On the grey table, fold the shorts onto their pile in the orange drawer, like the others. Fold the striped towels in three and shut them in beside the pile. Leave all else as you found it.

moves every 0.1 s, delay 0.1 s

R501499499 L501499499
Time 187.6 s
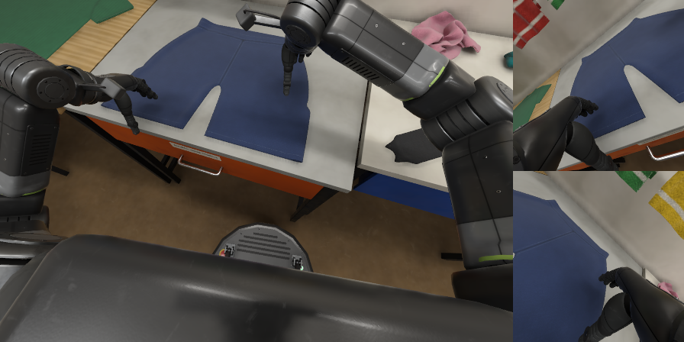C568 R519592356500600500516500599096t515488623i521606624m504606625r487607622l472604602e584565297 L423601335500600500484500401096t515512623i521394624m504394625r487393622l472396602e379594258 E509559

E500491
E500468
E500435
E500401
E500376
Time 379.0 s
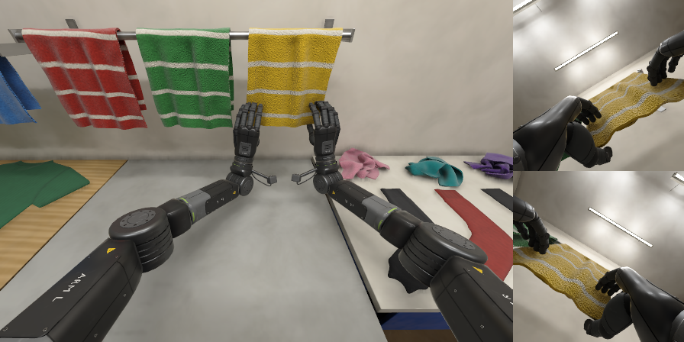C537 R544555396481455587495412453056t515510624i521580625m504582625r487583622l473579609e585586296 L502556395520455587495588547054t515488624i521418625m504418625r487416622l472415609e445583304 E500530

R499497497t500504500i500495500m500495500r500495500l500494500 L498497497t500496500i500505500m500505500r500505500l500504500
R500498496t500504500i500495500m500495500r500495500l500495500 L499498496t500496500i500505500m500505500r500505500l500504500
R499498496t500505500i500496500m500495500r500495500l500495500 L499498496t500496500i500505500m500505500r500505500l500504500
R499497496t500505500i500496500m500496500r500495500l500495500 L499498496t500496500i500505500m500505500r500505500l500504500
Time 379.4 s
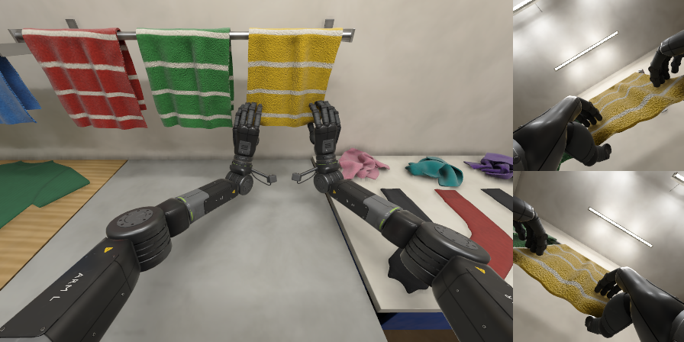C537 R544554396481455587495412453045t515515624i521573625m504576625r488577622l472573609e586586296 L501555395520455587495588547043t515483624i521425625m504425625r487423622l472421609e444583305 E500530

Rt500505500i500496500m500495500r500494500l500495500 L499498496t500496500i500505500m500505500r500506500l500504500
R500498497t500505500i500496500m500496500r500494500l500495500 L499498496t500496500i500505500m500505500r500506500l500504500
R499498496t500505500i500496500m500496500r500494500l500495500 Lt500496500i500505500m500505500r500506500l500504500
R499498496t500505500i500496500m500496500r500494500l500495500 L499498497t500496500i500505500m500505500r500506500l500505500
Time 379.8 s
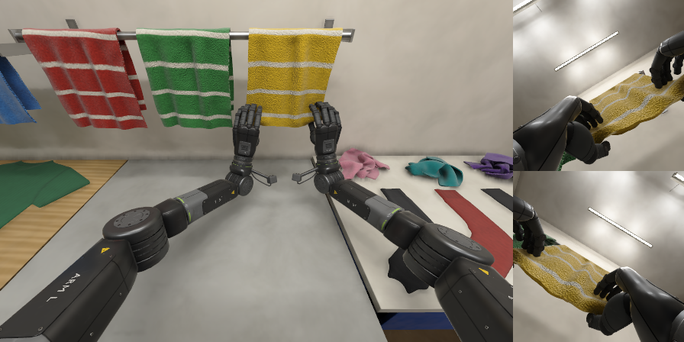C537 R544554395481455587495412453033t515521624i521568625m504570625r488570622l472567609e587586296 L501555394520455587495588547032t515478624i521431625m504431625r487430622l472427609e442583304 E500530

R499498497t500505500i500496500m500496500r500494500l500495500 L499498496t500496500i500505500m500505500r500506500l500505500
R500499498t500505500i500496500m500496500r500494500l500495500 L499499497t500496500i500505500m500505500r500506500l500505500
R499501499t500505500i500496500m500495500r500494500l500495500 L499501499t500496500i500506500m500505500r500506500l500506500
R499502500t500505500i500495500r500494500l501495500 L499501500t500496500i500506500m500505500r500506500l500506500
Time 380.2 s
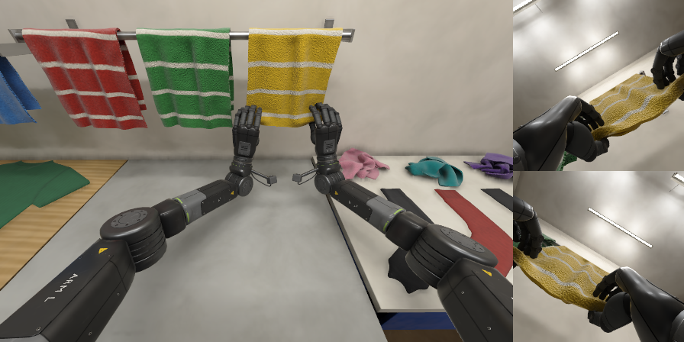C537 R544554394481455587495412453023t515527625i521563625m504565625r488562622l472560609e588586295 L501555393520455587495588547021t515474624i521437626m504437625r487437622l472433609e441583304 E500530

R499502500t500505500i500495500m500495500r500494500l501495500 L499502500t500495500i500506500m500505500r500506500l500506500
R500501500t500505500i500495500m500495500r500494500l500495500 L499501500t500495500i500506500m500505500r500506500l500506500
R499501500t500506500i500495500m500495500r500494500l500495500 L499502500t500495500i500506500m500505500r500506499l501506500
R499501500t500506500i500495500m500495500r500494499l500495500 L498501500t500495500i500506499m500505500r500506499l501506500
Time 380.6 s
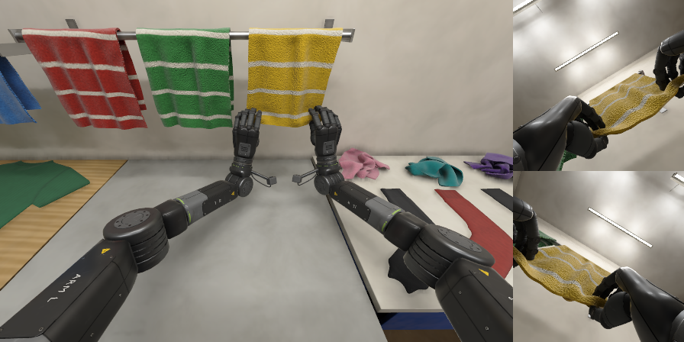C537 R544555395481455587495412453011t515533625i521557625m504559625r487555622l472554609e587587295 L501556394520455587495588547009t515468624i521445626m504444625r487445622l472440610e443583304 E500530

R499501500t500506500i500495500m500495500r500494499 L498501500t500495500i500507499m500505500r500506500l500506500
Rt500506500i500494500m500495500 L499500499t500495500m500505500l500506500
R499500499t500507500i500493499m500495500 Lt500494500m500505500l500505500
R499499499t500504499i500496499m500495500 Lt500492499m500505499
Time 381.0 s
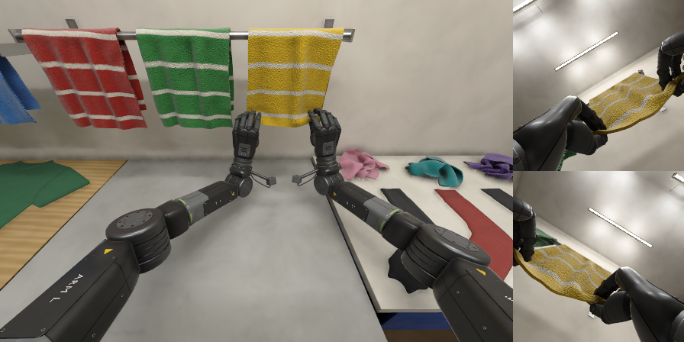C537 R544556395481455587495412453002t515537625i521554627m504553625r487548621l472549609e586587296 L501557395520455587495588547001t515465625i521449626m504449626r487452622l472448610e444584304 E500530

Rt501507498i500494498m500499500 Lt500488496i499506498m500504498
Rt503523492i498486495m500496497 Lt502473489i498515494m501509495
Rt505537484i497479491m501493495 Lt505460479i497523489m501512493
Rt507546475i497473487m501489494 Lt506457476i498524487m502513492
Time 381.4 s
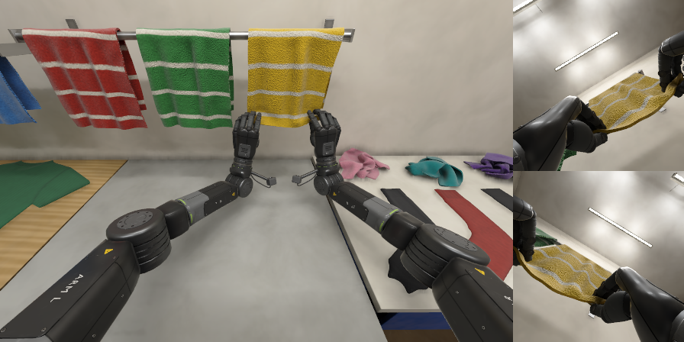C537 R544556395481455587495412453001t514536626i521553626m504551626r487547621l472549609e586587296 L501557394520455587495588547000t515463625i520450626m504450626r487453622l472451610e444584304 E500530

Ri497474487 Li499523488
Lm499514492
hold
Li497524487
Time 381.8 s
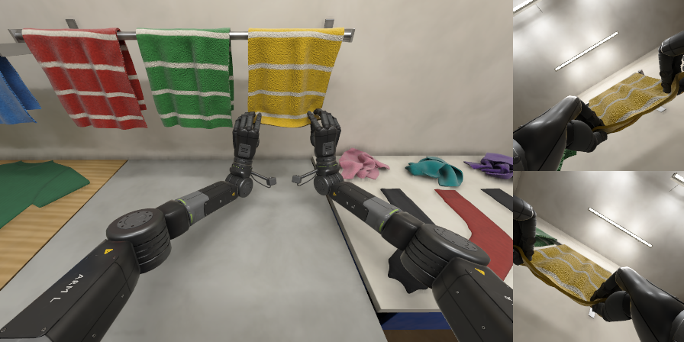C537 R544556395481455587495412453000t511540625i521550626m501551625r487547621l472549609e586587296 L501557394520455587495588547000t516461625i521450626m503453625r487453622l472451610e444584304 E500530

hold
hold
L498498498
hold
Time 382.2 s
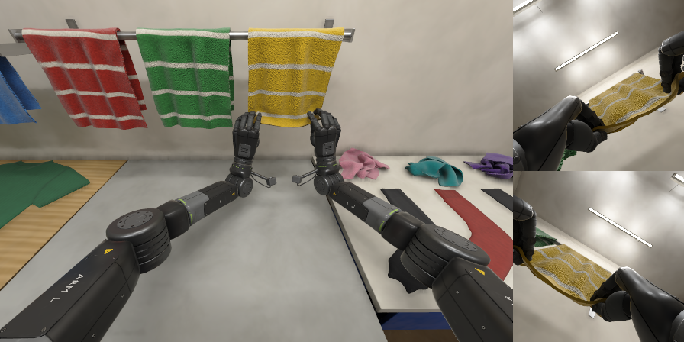C537 R544556395481455587495412453000t511540625i521550626m501551625r487547621l472549609e586587296 L501557394520455587495588547000t516461625i521450626m503453625r487453622l472451610e444584304 E500530

hold
hold
hold
hold
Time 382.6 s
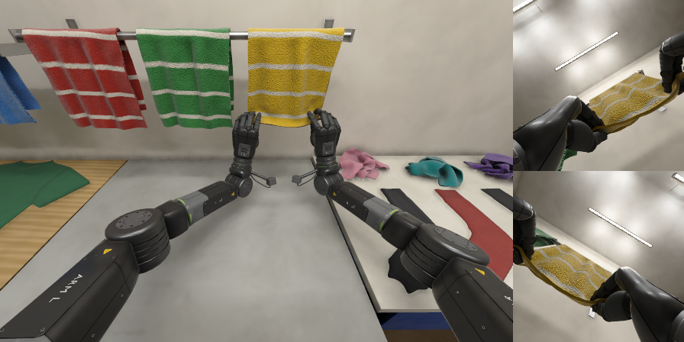C537 R544556395481455587495412453000t511540625i521550626m501551625r487547621l472549609e586587296 L501557394520455587495588547000t516461625i521450626m503453625r487453622l472451610e443584304 E500530

hold
hold
hold
B499500500
B491500500
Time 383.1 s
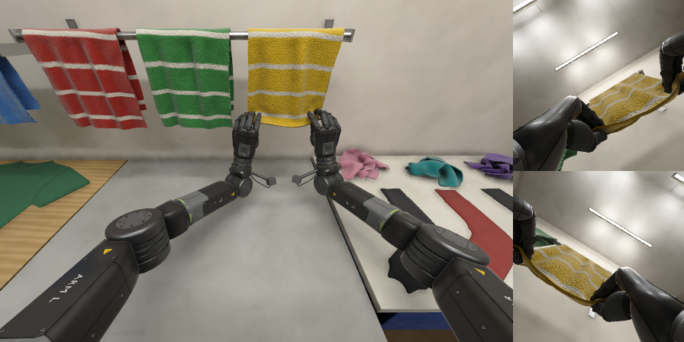C537 R544556395481455587495412453000t511540625i521550626m501551625r487547621l472549609e586587296 L501557394520455587495588547000t516461625i521450626m503453625r487453622l472451610e443584304 E500530

B476500500
B461500500
B451500499
L498496494 B448500499
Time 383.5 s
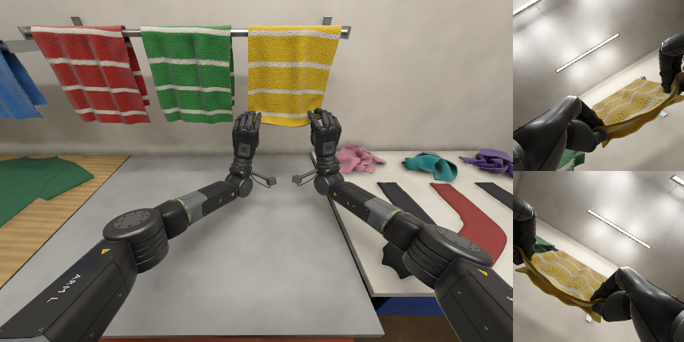C538 R544556394480455587495412453000t511540625i521550626m501551625r487547621l472549609e587587296 L501557393520455587495588547000t516461625i521450626m503453625r487453622l472451610e442583305 E500530

B453500500
B462500500
B478500500
hold
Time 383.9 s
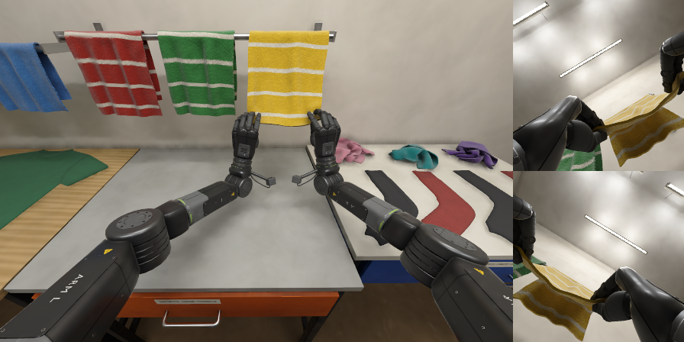C537 R544556396481455587495412453000t511540625i521550626m501551625r487547621l472549609e586587299 L501556395520454587495588548000t516461625i521450626m503453625r487453622l472451610e443584307 E500530

hold
hold
hold
hold
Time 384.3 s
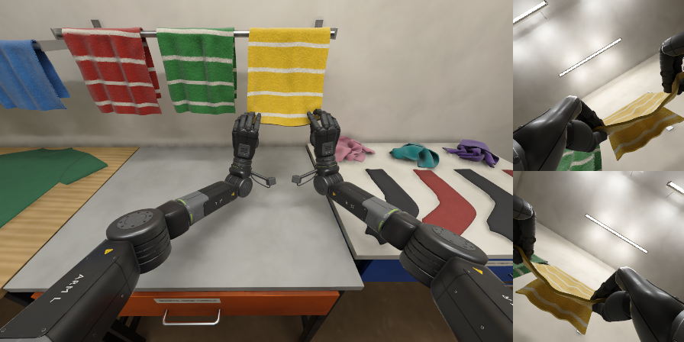C537 R544557396481455587495411454000t511540625i521550626m501551625r487547621l472549609e585587295 L501557395520455587495588547000t516461625i521450626m503453625r487453622l472451610e444584303 E500530

hold
hold
hold
hold
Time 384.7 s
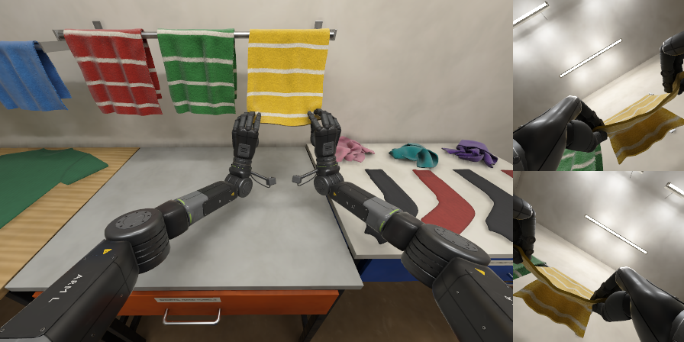C537 R544556396481455587495412453000t511540625i521550626m501551625r487547621l472549609e586587296 L501557394520455587495588547000t516461625i521450626m503453625r487453622l472451610e443584304 E500530

hold
hold
hold
hold
R499489490496500500500 L498489491496500500500
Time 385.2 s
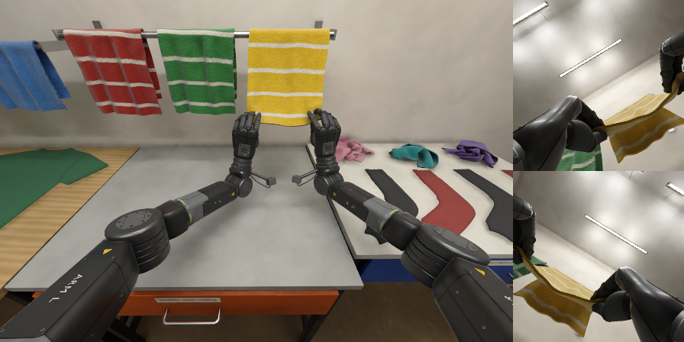C537 R544556395481455587495412453000t511540625i521550626m501551625r487547621l472549609e586587296 L501557394520455587495588547000t516461625i521450626m503453625r487453622l472451610e443584304 E500530

R499478481492500500500 L498478482492500500500
R499470473490500500500 L498469474490500500500
R498468471490500500500 L499467472489500500500
R498467472489500500500 L499466473489500500500
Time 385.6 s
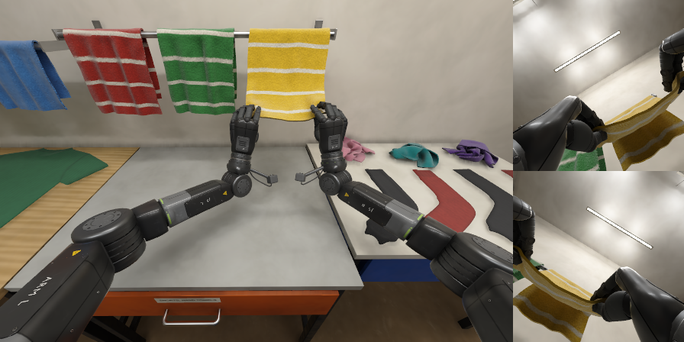C537 R544548388481465592495407464000t511540625i521550626m501551625r487547621l472549609e597586290 L501548387520465592495593536000t516461625i521450626m503453625r487453622l472451610e430583303 E500530

R498466473488500500500 L499466474489501500500
R498465473488499499500 L499465475489501500500e481489498
R498464474489499499500e520484489 L499464476489500500500e485485499
R499464476489500500500e517478492 L499463477489500500500e490482501
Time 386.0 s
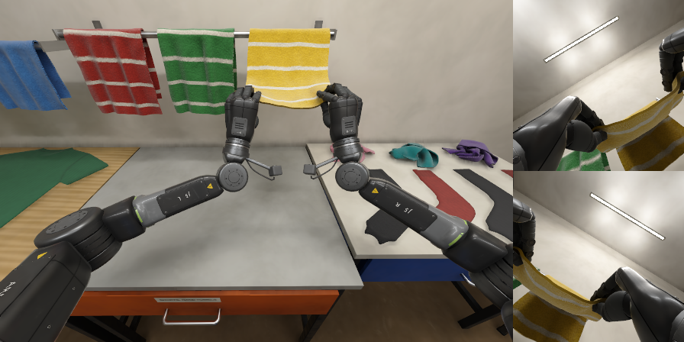C537 R543535377481481596495402480000t511540625i521550625m501551625r487547621l472549609e608583283 L500535378520481596495598521000t516461625i521450626m503453625r487453622l472451610e419580302 E500530

R499463478489500500500e515474494 L499462478489500500500e493479502
R499464479489500499500e513471495 L498463479489500500500e495476503
R499463480490500500500e511468496 L499464481490500500500e497474503
R499463481491500500500e509466497 L499463481490500500500e499471503
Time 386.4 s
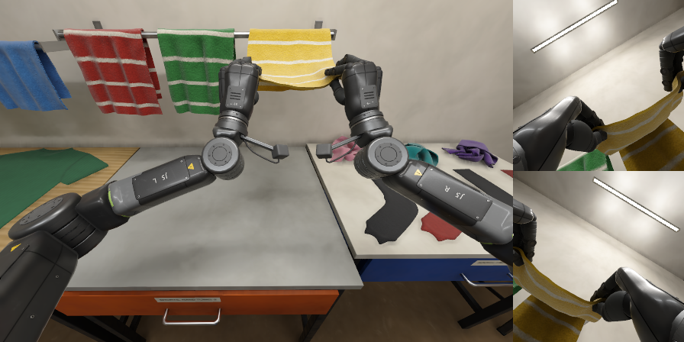C537 R543521369481496598495400495000t511540625i521550625m501551625r487547621l472549609e615573280 L500521369520496598495600505000t516461625i521450626m503453625r487453622l472451610e416571302 E500530

R499463481491500500500 L499462482491500500500e501469503
R499463481490500500500 L499462482491500500500e502467502
R499462482490500500500 L499461482491500499500e504465501
R499460482491500500500 L498461482490500499500
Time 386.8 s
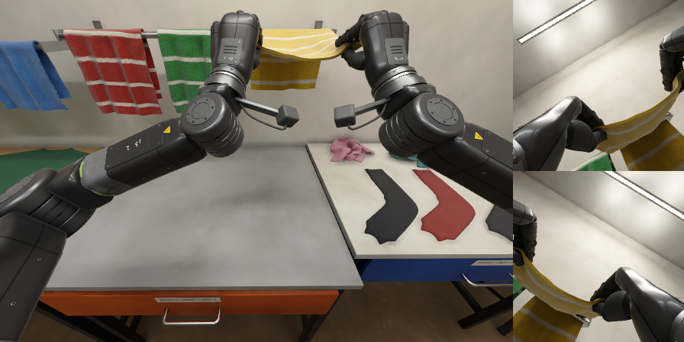C537 R543506362481509598495400509000t511540625i521550625m501551625r487547621l472549609e618558278 L500506362520509597495600492000t516460625i521450626m503452625r487453622l472451610e416559304 E500530

R499461483491500500500 L498461483490500500500
R499461484490500500500 L498461484491500500500
R499460484490500500500 L499459484491500500500e509461495
R499460485491499500500 L499460485491500500500
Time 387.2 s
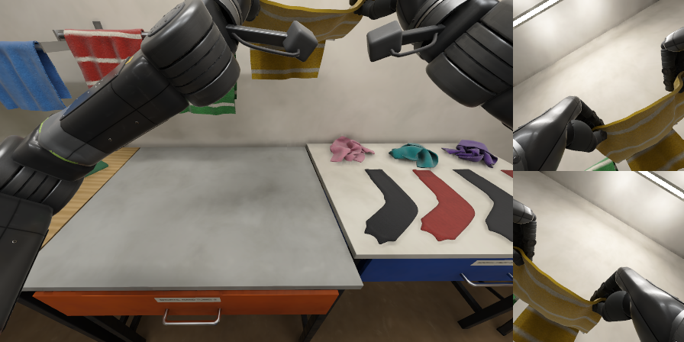C537 R543490355481523596496403522000t511540625i521550625m501551625r487547621l472549609e617544277 L500490356520522595495597478000t517460624i522449626m503452625r487453622l472451610e418544303 E500530

R499459485491499499500e491465495 L498459485491500500500
R499459486491500499500e489465495 L498460487491500500500
R499458487491500500500e486466496 L498458487491500500500
R499458489491500500500e483467497 L498458488491500500500
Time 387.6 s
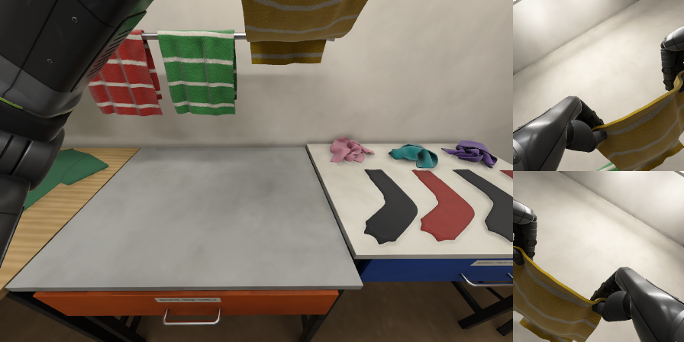C537 R543474350481535592495406535000t511541625i521550625m501551625r487547621l472549609e614530275 L500474351520535591495594465000t517460624i522449626m503452625r487453622l472451610e423529300 E500530

R499457490491500500500 L498457489491500500500
R498466491493500500500 L499466491494500500500
R498483494 L499483494497500500500
hold
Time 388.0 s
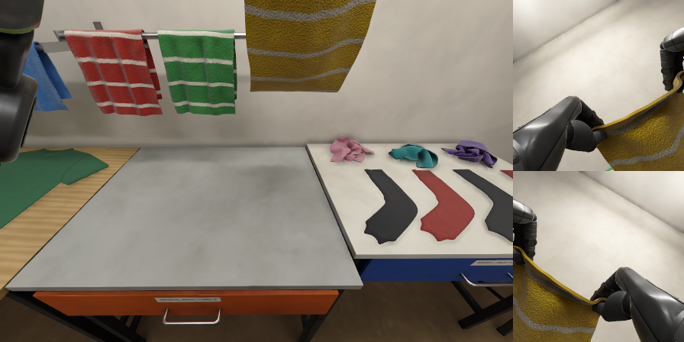C537 R543460346480545587495411545000t511541625i521549625m501551625r487547621l472549609e607517274 L500460347520545587494589455000t517460624i522449626m503452625r487453622l472451610e430515295 E500530

L498499500
hold
R499498498
hold
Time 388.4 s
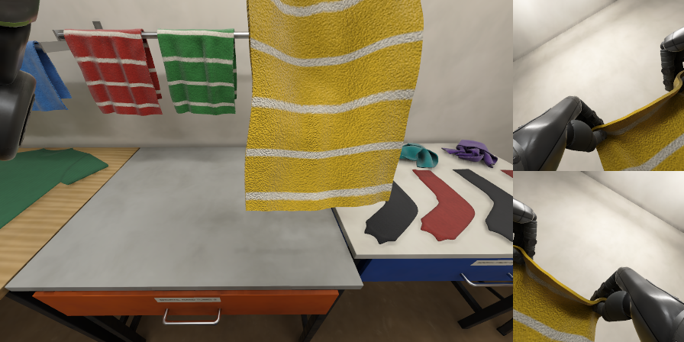C537 R543460347481545587495411545000t511541625i521549625m501551625r487547621l472549609e606516274 L500460347520545587494589455000t517460624i522449626m503452625r487453622l472451610e431514294 E500530

hold
L498499498
hold
hold
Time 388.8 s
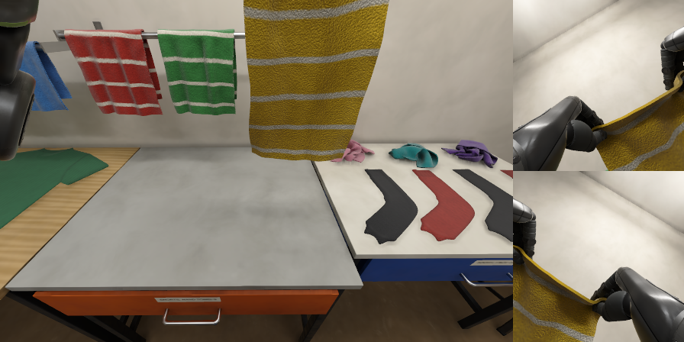C537 R543459346481545587495411545000t511541625i521549625m501551625r487547621l472549609e606516274 L499460346520545587494589455000t517460624i522449626m503452625r487453622l472451610e431514295 E500530

hold
hold
hold
hold
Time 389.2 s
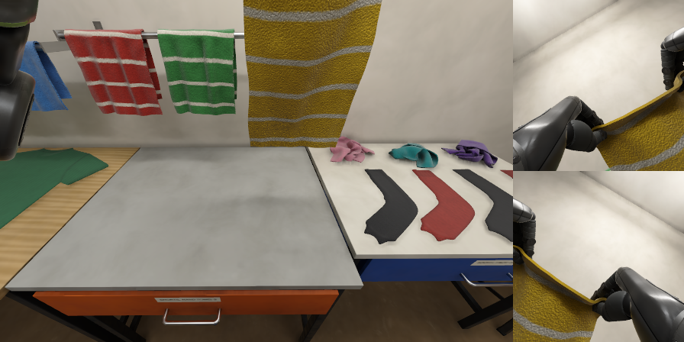C537 R543460346481545587495411545000t511541625i521549625m501551625r487547621l472549609e606516274 L499460346520545587494589455000t517460624i522449626m503452625r487453622l472451610e430514295 E500530

hold
hold
hold
hold
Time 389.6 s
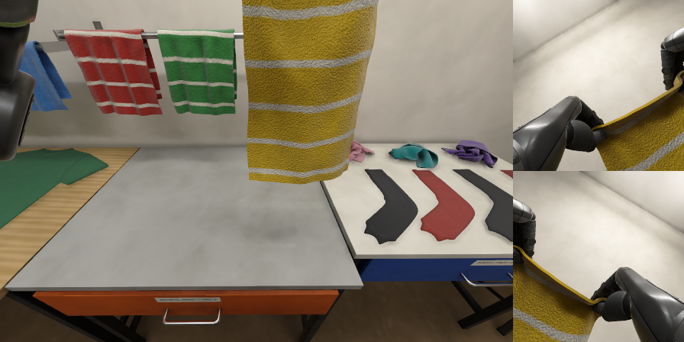C537 R543460346481545587495411545000t511541625i521549625m501551625r487547621l472549609e606516274 L499460346520545587494589455000t517460624i522449626m503452625r487453622l472451610e430514295 E500530

hold
hold
hold
hold
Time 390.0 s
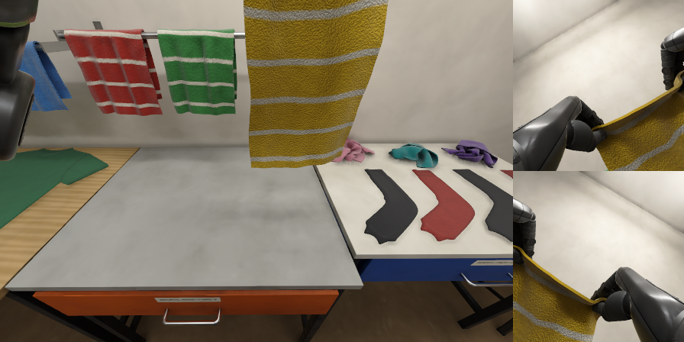C537 R543460346481545587495411545000t511541625i521549625m501551625r487547621l472549609e606516274 L499460346520545587494589455000t517460624i522449626m503452625r487453622l472451610e430514295 E500530

hold
hold
hold
hold
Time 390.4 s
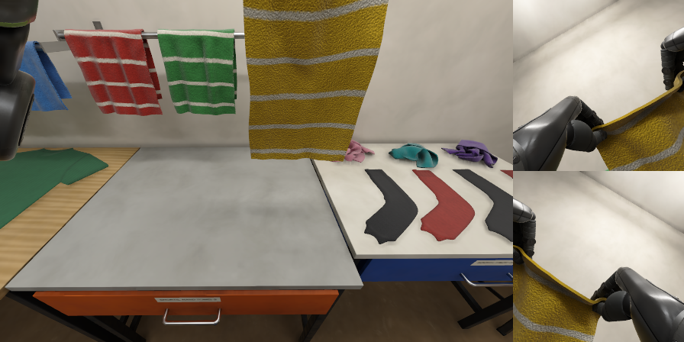C537 R543460346481545587495411545000t511541625i521549625m501551625r487547621l472549609e606516274 L499460346520545587494589455000t517460624i522449626m503452625r487453622l472451610e430514295 E500530

hold
hold
hold
hold
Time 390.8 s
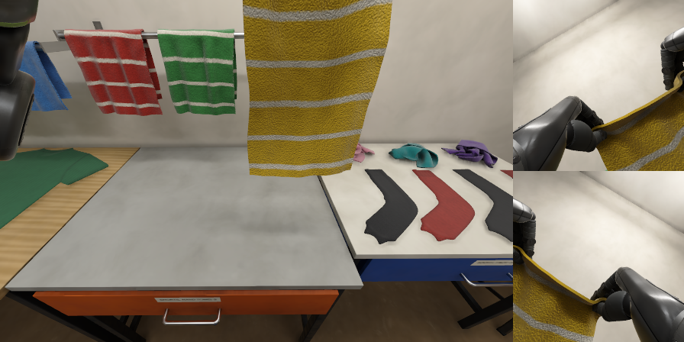C537 R543460346481545587495411545000t511541625i521549625m501551625r487547621l472549609e606516274 L499460346520545587494589455000t517460624i522449626m503452625r487453622l472451610e430514295 E500530

hold
hold
hold
hold
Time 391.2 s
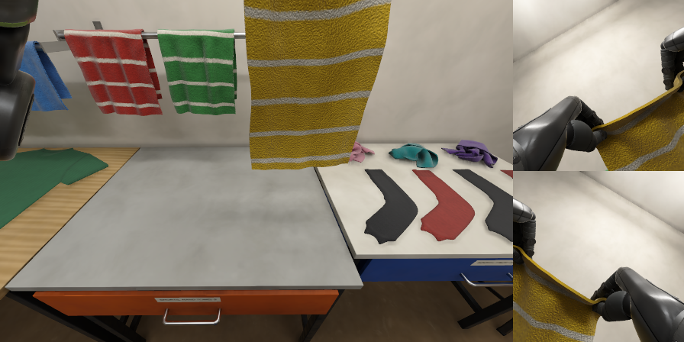C537 R543460346481545587495411545000t511541625i521549625m501551625r487547621l472549609e606516274 L499460346520545587494589455000t517460624i522449626m503452625r487453622l472451610e430514295 E500530

hold
hold
hold
hold
